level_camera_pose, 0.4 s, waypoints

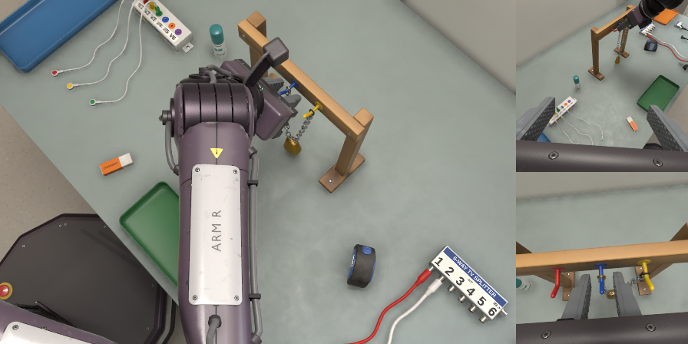R 14 747 339, 46 78 43, 69 0 -72, 26. L -415 563 454, 77 63 -6, -12 5 -99, 110. Camera 1005, -3 96 28, 100 3 0
R504687335546578543569500428026 L396641363577563494488505401110

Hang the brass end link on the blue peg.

R496676327545578543569500428066
